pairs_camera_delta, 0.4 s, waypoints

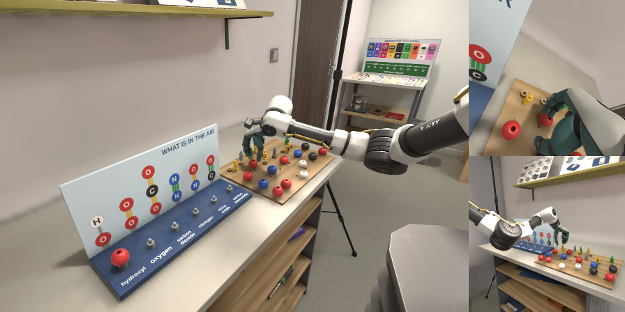R 72 -2 920, 2 89 46, -55 -37 75, 41, tips 15 19 124, 24 74 125, 7 75 125, -10 40 66, -21 39 59. Base. Camera 520, -2 -89 -46

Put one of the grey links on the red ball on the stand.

position x=+103 y=-50 z=+130 rotation rx=+0.6 ry=+10.4 rz=+5.4 grip=+1 thumb thumb_x=+0 thumb_y=+0 thumb_z=+0 index index_x=+0 index_y=+0 index_z=+0 middle middle_x=+0 middle_y=+0 middle_z=+0 ring ring_x=+0 ring_y=+0 ring_z=+0 little little_x=+0 little_y=+0 little_z=-1 | base forward=+0 left=+0 turn_left=+0.0
